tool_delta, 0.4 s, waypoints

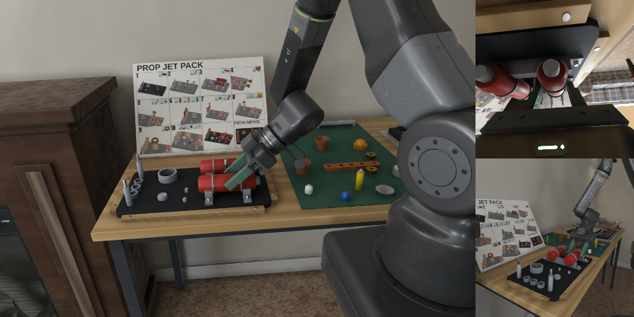R -34 375 637, -74 67 -4, 6 0 -100, 49. Camera 1229, -2 45 89, 100 4 0

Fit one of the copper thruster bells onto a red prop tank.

R505471439500516499500
